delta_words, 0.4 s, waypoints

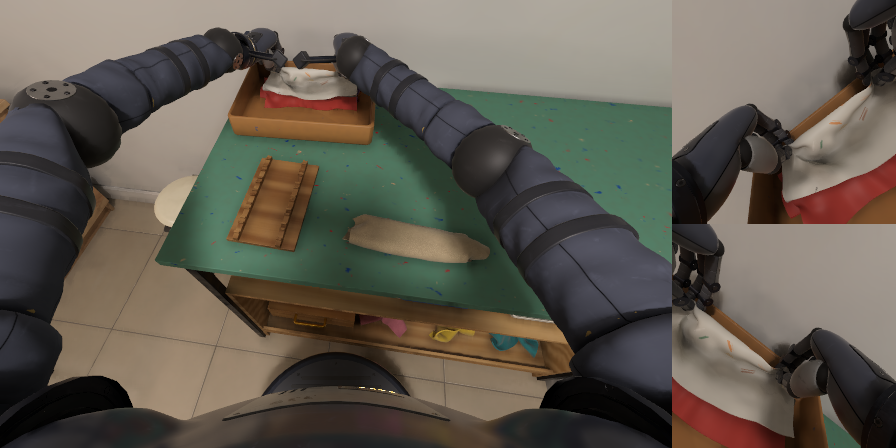R 13 419 711, -3 90 44, -4 -45 89, 0, tips 15 46 122, 19 57 126, 4 54 125, -12 49 122, -27 51 110. L -148 419 729, 12 90 42, -24 44 -86, 0, tips 15 -46 122, 23 -56 126, 5 -52 125, -13 -48 122, -28 -49 109. Base. Head 0 58. Camera 1260, 0 85 53, 100 0 0

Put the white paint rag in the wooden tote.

R up 3 open 30t500478502i502512499m500515500r500519500l499519500 L up 4 open 31t500523502i498487499m499482500r500480500l500483500 B500500500 E501500
